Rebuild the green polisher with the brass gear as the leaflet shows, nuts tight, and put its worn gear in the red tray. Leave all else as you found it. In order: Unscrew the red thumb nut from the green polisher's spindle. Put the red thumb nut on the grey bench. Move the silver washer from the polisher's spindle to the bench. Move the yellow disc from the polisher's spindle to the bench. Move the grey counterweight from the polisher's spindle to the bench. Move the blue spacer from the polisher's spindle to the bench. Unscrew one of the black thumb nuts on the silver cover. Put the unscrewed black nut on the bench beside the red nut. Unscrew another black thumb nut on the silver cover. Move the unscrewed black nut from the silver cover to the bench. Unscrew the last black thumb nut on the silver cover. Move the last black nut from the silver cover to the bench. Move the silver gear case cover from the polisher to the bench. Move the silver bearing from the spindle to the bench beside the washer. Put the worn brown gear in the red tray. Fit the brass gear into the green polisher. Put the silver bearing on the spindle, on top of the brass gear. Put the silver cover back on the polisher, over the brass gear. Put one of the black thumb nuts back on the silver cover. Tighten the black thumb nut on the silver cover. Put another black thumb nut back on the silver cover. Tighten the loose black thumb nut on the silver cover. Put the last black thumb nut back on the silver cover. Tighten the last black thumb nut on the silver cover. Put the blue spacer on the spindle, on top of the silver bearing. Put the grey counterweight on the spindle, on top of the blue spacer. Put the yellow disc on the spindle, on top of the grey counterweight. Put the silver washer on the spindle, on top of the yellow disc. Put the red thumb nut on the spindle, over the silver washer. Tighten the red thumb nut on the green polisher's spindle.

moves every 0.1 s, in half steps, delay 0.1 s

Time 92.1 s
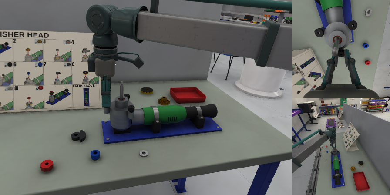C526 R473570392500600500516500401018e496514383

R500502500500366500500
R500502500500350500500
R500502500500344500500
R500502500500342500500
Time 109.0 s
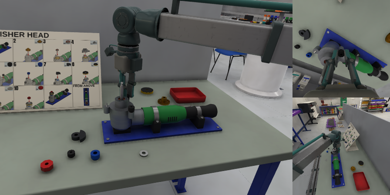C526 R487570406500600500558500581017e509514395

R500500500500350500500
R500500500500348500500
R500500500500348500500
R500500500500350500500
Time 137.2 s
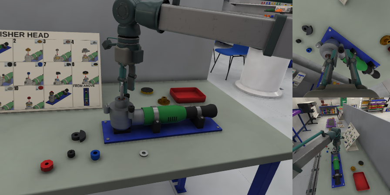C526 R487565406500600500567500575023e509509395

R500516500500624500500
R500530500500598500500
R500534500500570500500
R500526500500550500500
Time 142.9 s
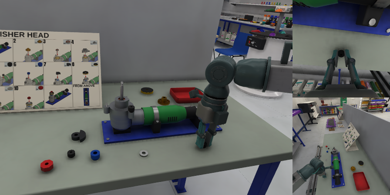C526 R549595380500600500591500541018e571535368

hold
hold
hold
hold
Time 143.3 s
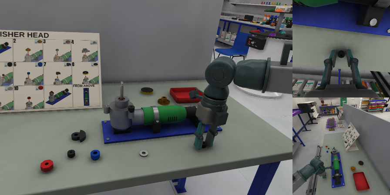C526 R549595380500600500591500541030e571535368

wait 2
R500478500
R500454500500500500497
R497418500500504500500
R493392501500508500500
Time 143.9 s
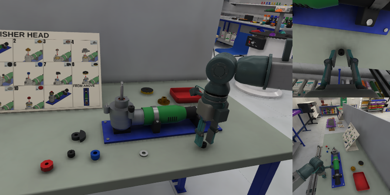C526 R549591380500600500591500541030e571533368

R480378502500522500500
R463376505500540500500
R438386507499566499500
R415402510499590499500
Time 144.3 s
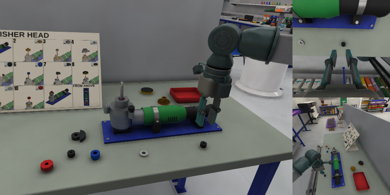C526 R545573380499600500596500528027e569518368

R392426512499612499500
R378450515500628500500
R370472515500636500500
R368486516500640500500
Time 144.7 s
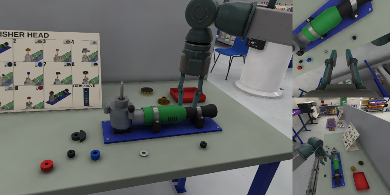C526 R529561382500600500595500469027e554506371

R368494516500642500500
R370498515500642500500
R372500515501640501500
R378504515501632501500
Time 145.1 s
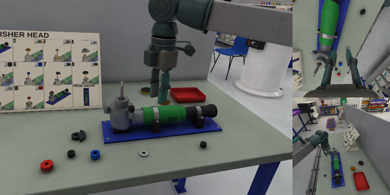C526 R508560385501600500546500411027e533505375

R404522510501604501500
R432540507500574503500
R465550504
R486546503499520501500
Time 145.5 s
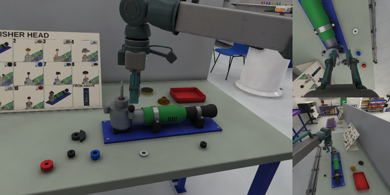C526 R493563387500600500492500400027e517507377

R496538501
R499532501500502500500
hold
R500514500
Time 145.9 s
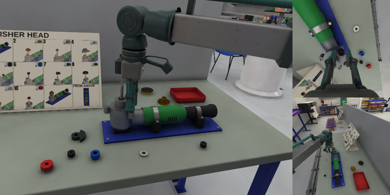C526 R492570387500600500487500401027e515514377

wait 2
R500500500
hold
R500500500500500500473
hold
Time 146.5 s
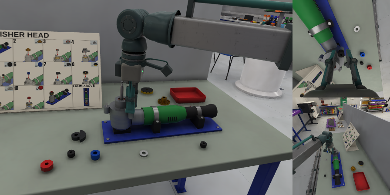C526 R492571387500600500487500401027e515514377

hold
hold
hold
hold
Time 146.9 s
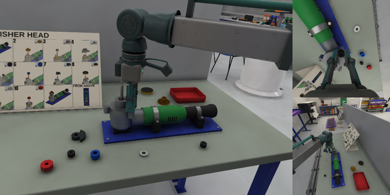C526 R492571387500600500487500401018e515514377

hold
hold
R500500500500474500500
R500498500500428500500
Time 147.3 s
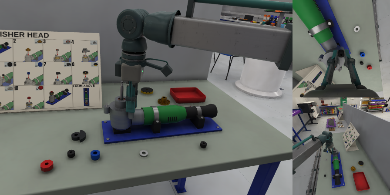C526 R492571387500600500487500401017e515514377

R500498500500384500500
R500498500500358500500
R500498500501348501500
R500498500501344501500
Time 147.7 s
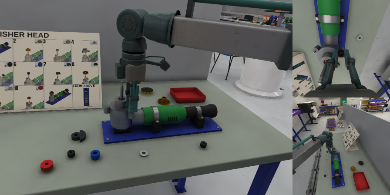C526 R492571387500600500545500411017e515514377

R500498500501342501500
R500498500501342501500
R500498500500342500500
R500498500500342500500
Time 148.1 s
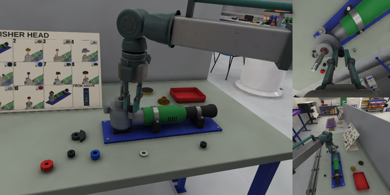C526 R492571387500600500597500476017e515514377

R500498500500344500500
R501498499500344500500
R501498499500344500500
R501498499501342501500
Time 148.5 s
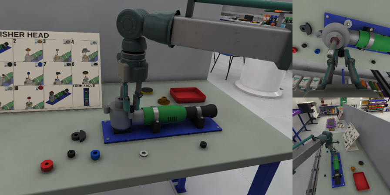C526 R492571387500600500582500557017e515514377

R501498499501342501500
R501498499500342500500
R501498499500342500500
R500498500500342500500
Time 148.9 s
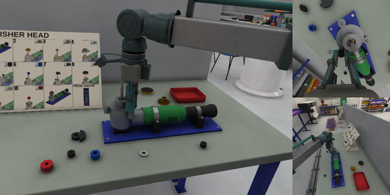C526 R492571387500600500510500600017e515514377

R500498500500342500500
R500498500500342500500
R500498500500342500500
R500498500500344500500
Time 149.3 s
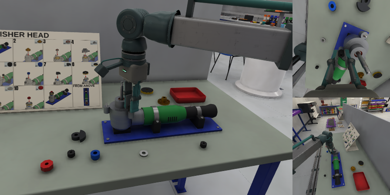C526 R492571387500600500431500572017e515514377

R500498500500344500500
R500498500501344501500
R500498500501342501500
R500498500501342501500
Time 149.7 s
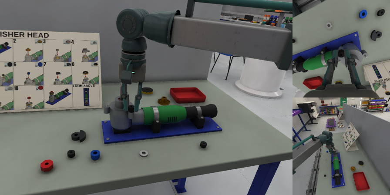C526 R492571387500600500400500495017e515514377

R500500500500366500500
R500500500500406500500
R500500500500450500510
R500500500500478500506
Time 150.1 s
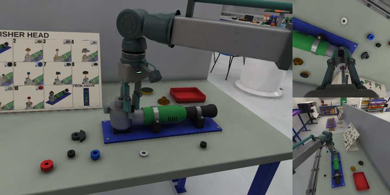C526 R492570387500600500426500433017e515514377

hold
hold
hold
hold
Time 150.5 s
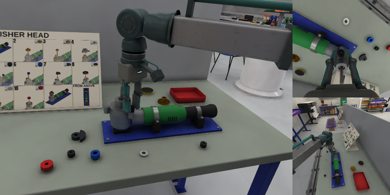C526 R492570387500600500430500428024e515514377

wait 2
R500488500500530500500
R500476500500560500500
R500468500500594500500
R500470500500616500500
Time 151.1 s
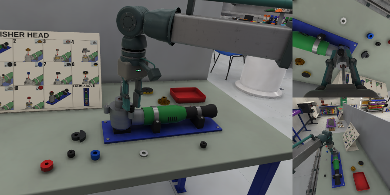C526 R492568387500600500418500442024e515513377

R500480500500634500500
R500488500500648500500
R500496500500656500500
R500498500500658500500
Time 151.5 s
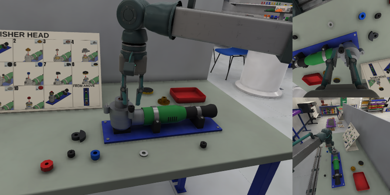C526 R492565387500600500401500511023e515510377

R500500500500658500500
R500500500500660500500
R500500500500660500500
R500500500500660500500
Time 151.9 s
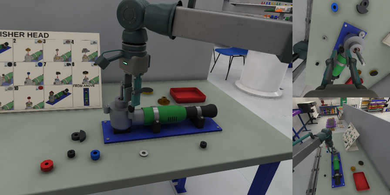C526 R492565387500600500444500583023e515509377

R500500500500660500500
R500500500500660500500
R500500500500660500500
R500500500500660500500
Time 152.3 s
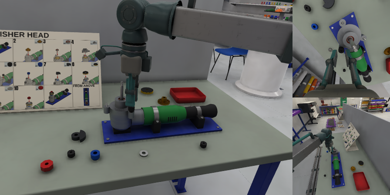C526 R492565387500600500528500596023e515509377

R500500500499660501500
R500500500499660501500
R500500500499660501500
R500500500500660500500
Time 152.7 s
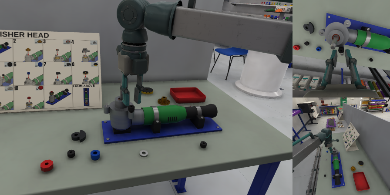C526 R492565387500600500592500540023e515509377

R500500500500660500500
R500500500500660500500
R500500500500660500500
R500500500500660500500
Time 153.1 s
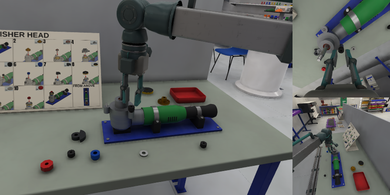C526 R492565387500600500584500445023e515509377

R500500500500660500500
R500502500500652500500
R500516500500618500500
R500530500500578500500
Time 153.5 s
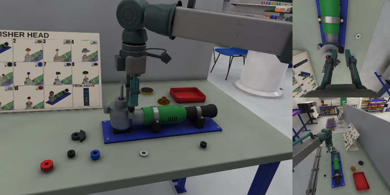C526 R492565387500600500524500403023e515509377

R500534500500544500500
R500526500500524500492
hold
R500506500500506500500
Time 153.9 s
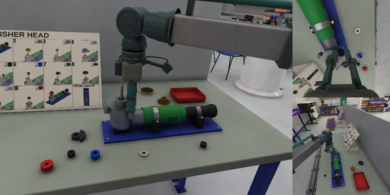C526 R492570387500600500497500400020e515513377

R500504500
hold
R500504500499500501496
hold
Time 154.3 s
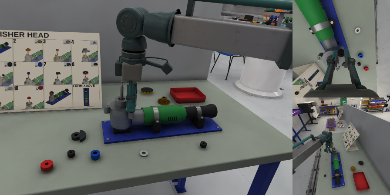C526 R492570387500600500496500400018e515514377

hold
hold
R500504500500452500500
R500504500500406500500
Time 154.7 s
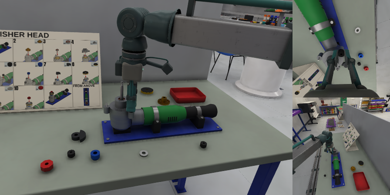C526 R492570387500600500496500400018e515514377

R500504500500366500500
R500504500500350500500
R500504500500344500500
R500504500501344499500
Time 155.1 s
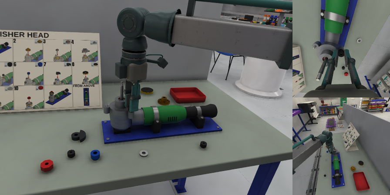C526 R492570387500600500560500420018e515514377

R500504500501344499500
R500504500501344499500
R500504500500344500500
R500504500500342500500
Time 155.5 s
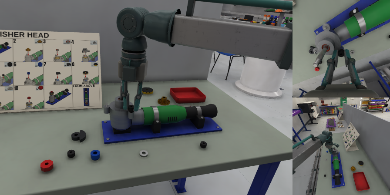C526 R492570387500600500600500491018e515514377

R500504500500342500500
R500504500500342500500
R500504500500344500500
R501504499500344500500
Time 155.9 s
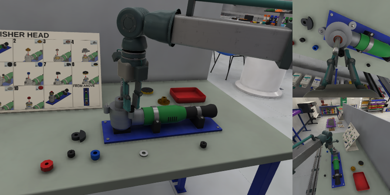C526 R492570387500600500572500569018e515514377

R501504499500344500500
R501504499500342500500
R500504500501342499500
R500504500501342499500
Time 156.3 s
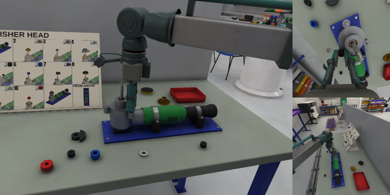C526 R492570387499600500496500600018e515514377

R500504500501344499500
R500504500500344500500
R500504500500344500500
R500504500500342500500
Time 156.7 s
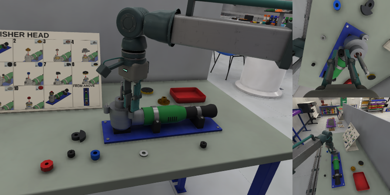C526 R492570387500600500423500563018e515514377

R500504500500342500500
R500504500500342500500
R500504500500344500500
R500504500500350500500
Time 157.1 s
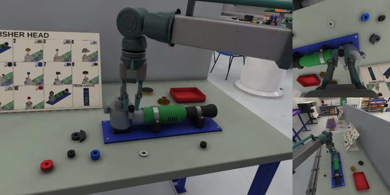C526 R492570387500600500401500483018e515514377

R500504500500386500500
R500504500500428500510
R500504500500466500505
hold
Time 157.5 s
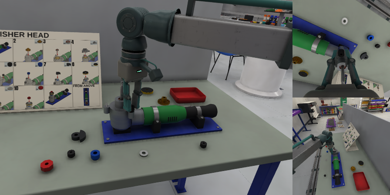C526 R492570387500600500428500430019e515514377

R500502500500494500500
hold
hold
hold
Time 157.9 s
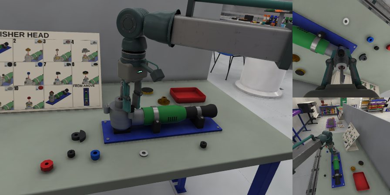C526 R492570387500600500430500429023e515514377

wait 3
R500490500500530500500
R500480500500560500500
R500470500500594500500
R500470500500616500500
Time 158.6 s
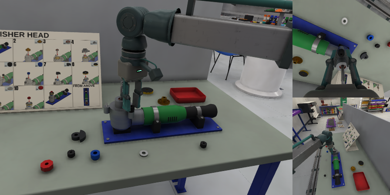C526 R492569387500600500422500437023e515513377

R500478500500634500500
R500488500500646500500
R500496500500654500500
R500500500500658500500
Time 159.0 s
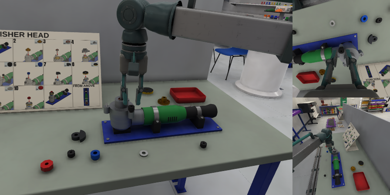C526 R492565387500600500400500500023e515509377

R500500500500660500500
R500500500500660500500
R500500500500658500500
R500500500500658500500
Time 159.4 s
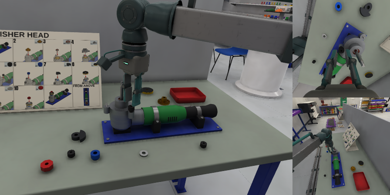C526 R492565387500600500436500576023e515509377

R500500500500658500500
R500500500500660500500
R500500500500660500500
R500500500499660501500
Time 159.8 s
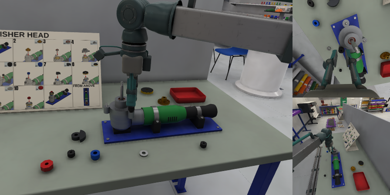C526 R492565387500600500517500599023e515509377

R500500500499660501500
R500500500499658501500
R500500500500658500500
R500500500500658500500
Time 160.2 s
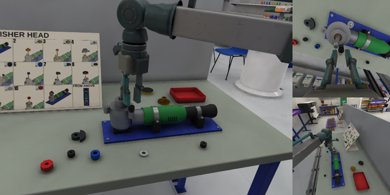C526 R492565387500600500591500541023e515509377

R500500500500660500500
R500500500500660500500
R500500500500660500500
R500500500500660500500
